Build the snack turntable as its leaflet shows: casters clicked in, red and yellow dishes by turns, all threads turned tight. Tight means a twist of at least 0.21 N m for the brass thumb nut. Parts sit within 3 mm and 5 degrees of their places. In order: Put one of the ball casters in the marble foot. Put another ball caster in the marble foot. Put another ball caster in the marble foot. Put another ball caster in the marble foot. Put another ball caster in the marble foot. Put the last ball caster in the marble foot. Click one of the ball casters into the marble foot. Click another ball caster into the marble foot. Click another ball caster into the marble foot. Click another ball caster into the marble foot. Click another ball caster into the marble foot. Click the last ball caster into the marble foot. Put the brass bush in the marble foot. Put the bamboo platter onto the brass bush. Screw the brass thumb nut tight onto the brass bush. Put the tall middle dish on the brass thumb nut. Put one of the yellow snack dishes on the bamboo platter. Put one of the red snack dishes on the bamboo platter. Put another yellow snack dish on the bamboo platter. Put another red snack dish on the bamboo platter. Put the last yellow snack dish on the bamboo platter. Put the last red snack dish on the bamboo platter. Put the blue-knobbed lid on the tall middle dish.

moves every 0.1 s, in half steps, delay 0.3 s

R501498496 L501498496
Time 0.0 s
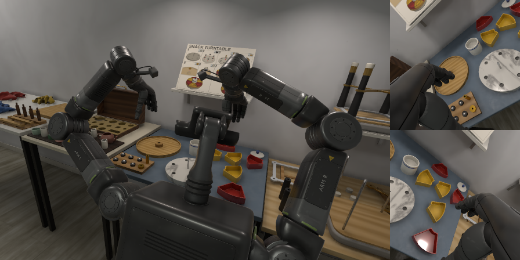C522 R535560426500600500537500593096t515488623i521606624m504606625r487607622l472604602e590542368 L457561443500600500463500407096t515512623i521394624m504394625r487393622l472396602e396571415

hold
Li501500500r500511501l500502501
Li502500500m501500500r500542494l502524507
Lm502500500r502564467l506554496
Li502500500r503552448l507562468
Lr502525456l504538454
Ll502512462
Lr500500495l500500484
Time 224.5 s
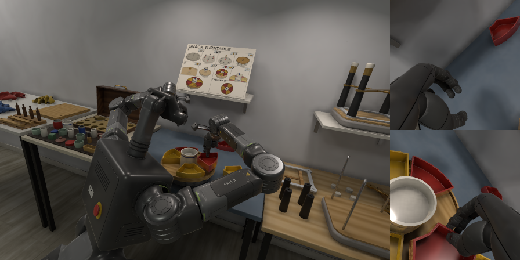C522 R525620475500600496491504599000t515539624i523551625m506552624r490543556l478542551e562584383 L488600528499600500449500414030t515476624i524431625m507431625r490460566l479461560e404582521

R488524505
R494522499
R497520497
R499518498
R500518498
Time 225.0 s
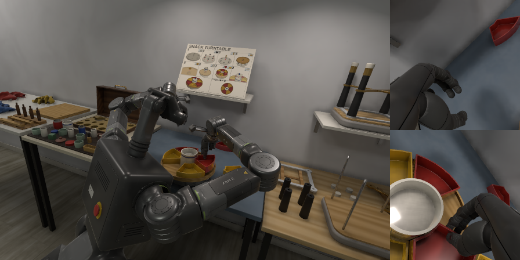C522 R522625477499600493491507599000t515539623i523551625m506552624r490543556l478542551e561586387 L488600528499600500449500414030t515476624i524431625m507431625r490460566l479461560e404582521

R503514497e502506499
R503510495i494477487e500500500
hold
hold
hold
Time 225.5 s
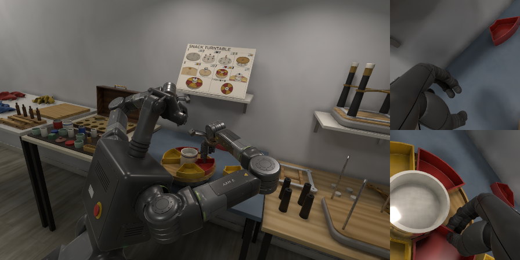C522 R523630477499600493492507599000t515539623i523551625m506552624r490543556l478542551e561587386 L488600528499600500449500414030t515476624i524431625m507431625r490460566l479461560e404582521

R500498498
hold
R500500498t503523490i497488494m500491495 Lt500506500i500494500m500493500
Rt500499500i500499500m500499500 Lt500507500i500493500
R499500498i500501500m500501500 L509496490500504500500
Rt500499500i500502500m499502500 L526496478500512500500
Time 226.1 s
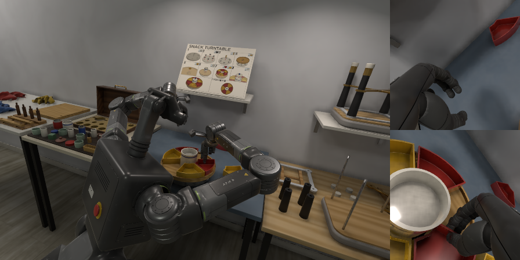C522 R523630477499600493491507599000t515539624i523551625m506552624r490543556l478542551e561587386 L488600528499600500449500414030t515476624i524431625m507431625r490460566l479461560e404582521

Rt500500499i500502500m499502500 L551502461500524500500
Rt500499500i500503500m500503500 L571512447500534500500
R501488496t500492500i500510500m500509500r500498504l501498502 L583522438500540502500
R499464498t500487500i500515500m501514500r500499503l500499503 L588526435500542500500e561490503
R504444493500502500500t501490500r500498507l501498505 L588528435498544500500e564492501
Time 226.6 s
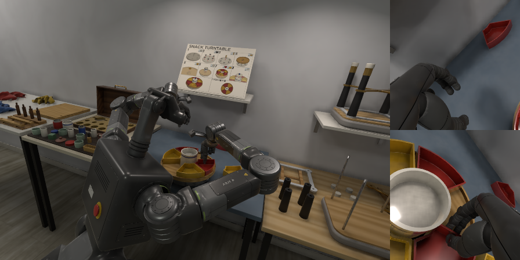C522 R523630477499600493492507599003t514536624i524554625m505554625r490543556l478542551e561587386 L494601523499600500440500420044t515483624i524424625m507424625r490460566l479461560e410581522

R511440482500508500500r500500504l500499504 L586528435498544500500e566496500
R528448462500516500500r500500504 L587530433498544500500e572502499
R548460440502526500500r500500502l500500502 L588534435500544500500e575508498
R565464421502534500500r500500502 L588532435500544500500e578508495
R574468409502540499500l501500502 L588532435500544500500e581512491
